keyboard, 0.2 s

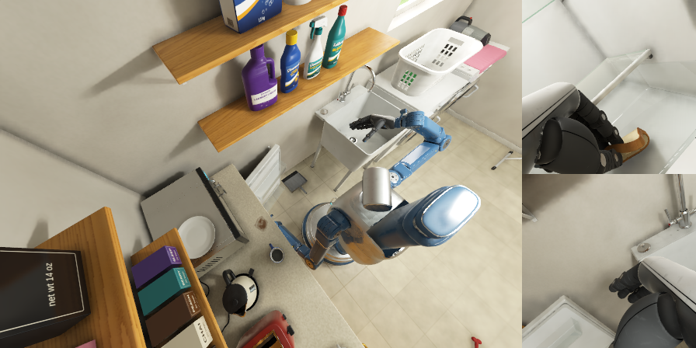R 543 951 747, -81 51 -28, -18 24 95, 136, tips 21 -16 175, 30 149 177, 6 149 178, -18 150 173, -40 147 146. L -212 1898 259, -31 95 -10, 90 33 27, 0, tips 22 -55 177, 34 -74 178, 9 -73 178, -14 -59 85, -31 -57 77. Camera 2054, -9 89 44, 100 10 0

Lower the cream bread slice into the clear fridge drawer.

L> d6 f8 w2 i1 l2
